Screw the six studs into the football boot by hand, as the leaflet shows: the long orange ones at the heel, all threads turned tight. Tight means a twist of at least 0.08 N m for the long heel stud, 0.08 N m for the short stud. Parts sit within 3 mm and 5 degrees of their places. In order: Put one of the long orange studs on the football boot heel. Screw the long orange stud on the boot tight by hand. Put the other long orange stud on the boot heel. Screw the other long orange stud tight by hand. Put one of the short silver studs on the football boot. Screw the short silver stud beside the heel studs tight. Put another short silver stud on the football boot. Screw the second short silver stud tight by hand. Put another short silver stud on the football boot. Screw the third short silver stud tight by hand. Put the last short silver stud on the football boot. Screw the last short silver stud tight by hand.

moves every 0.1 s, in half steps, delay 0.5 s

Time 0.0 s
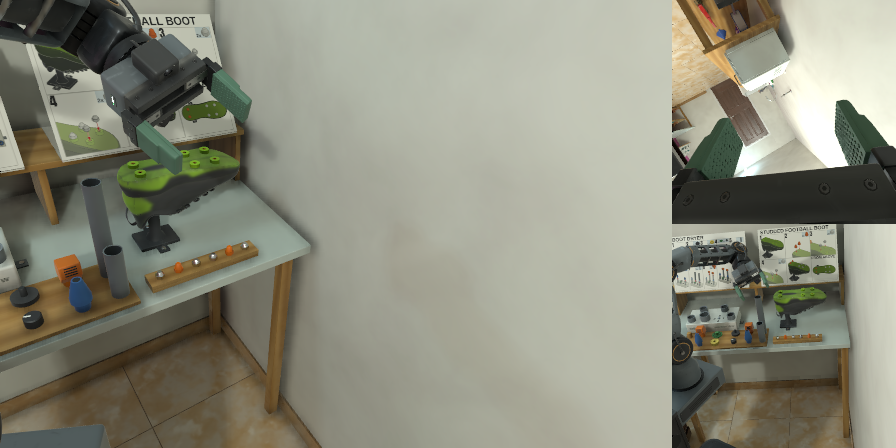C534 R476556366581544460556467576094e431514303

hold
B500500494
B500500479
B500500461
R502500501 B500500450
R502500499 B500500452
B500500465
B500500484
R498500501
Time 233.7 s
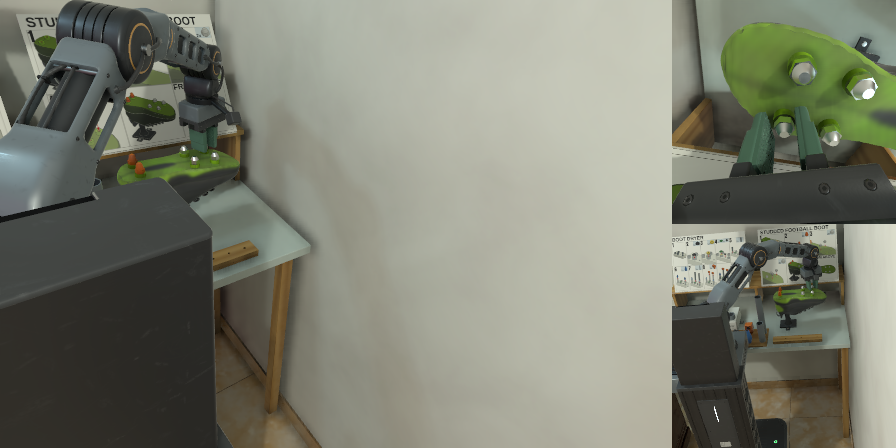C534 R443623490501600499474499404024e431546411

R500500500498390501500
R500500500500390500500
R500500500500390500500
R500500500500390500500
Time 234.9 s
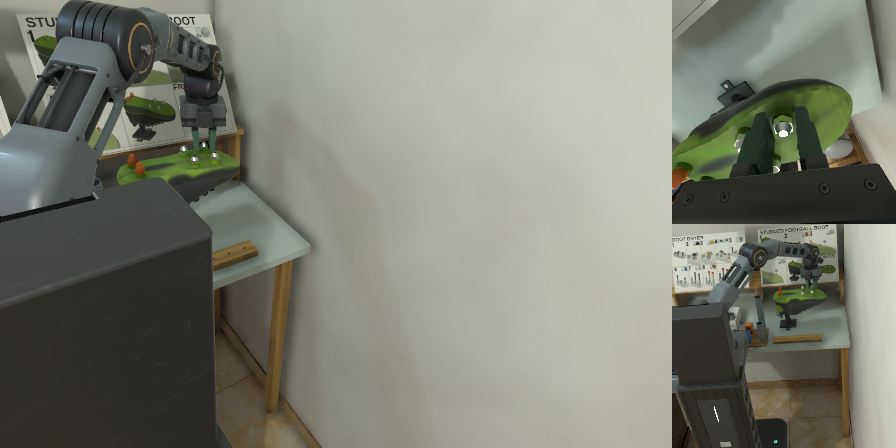C534 R443623490501600499587500550024e431546411

hold
hold
R500500500
hold
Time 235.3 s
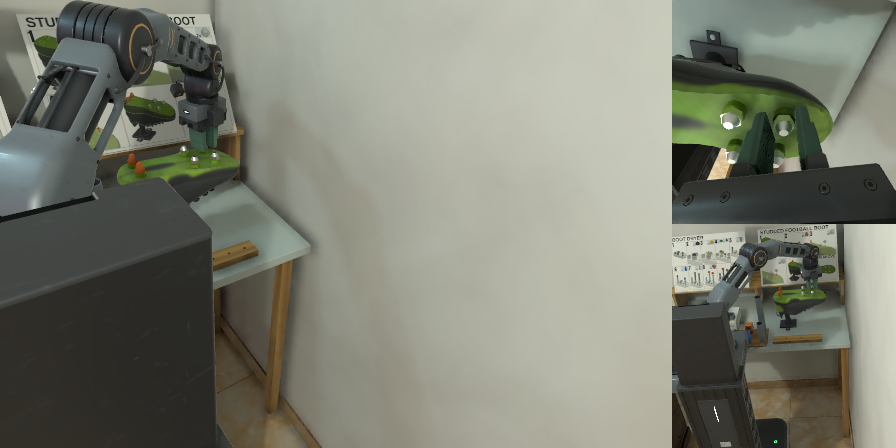C534 R443623490500600499543501590024e431546411

hold
R500500500500500500490
hold
hold
R500500500501542498500
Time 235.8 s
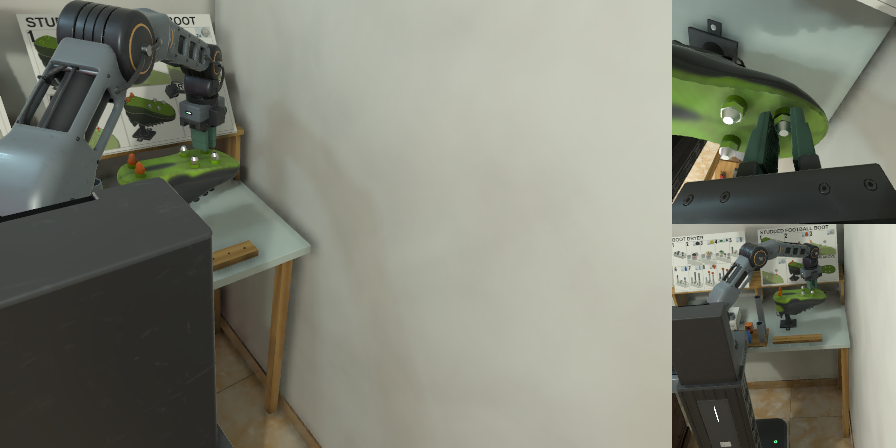C534 R443623490500600498541501591016e431546411

R500500500501586498500
R500500500502606501500
R500500500502608501500
R500500500501608498500
R500500500501606498500
R500500500500606500500
R500500500502608501500
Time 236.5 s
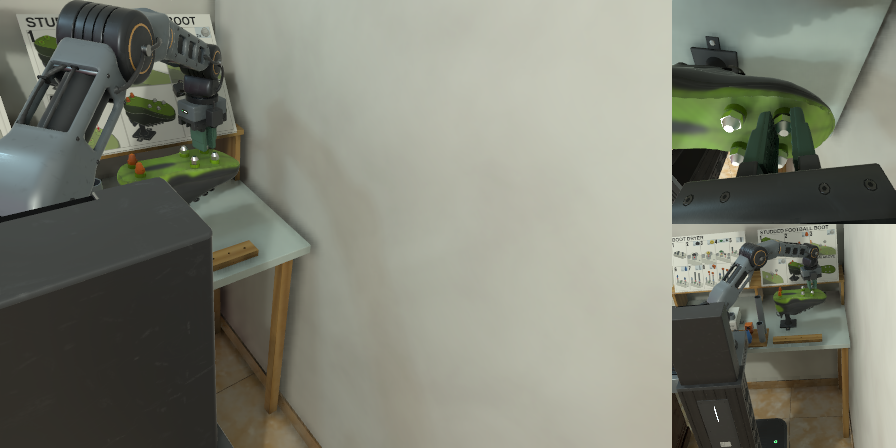C534 R443623490501600498572501569016e431546411

R502500501502608499500
R502500501501608498500
R502500501500608500500
R502500501500606500500
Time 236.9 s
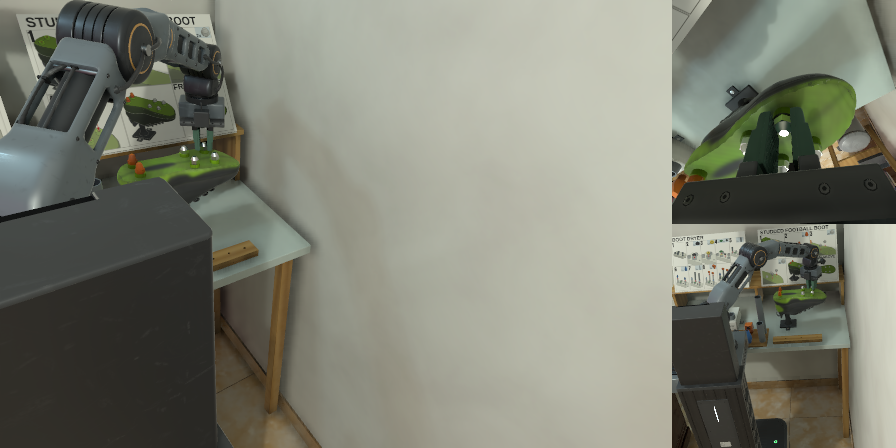C534 R443623490501600499600499500016e431546411

R502500501501606498500
R502500501501608498500
R502500501502608499500
R502500501502608499500
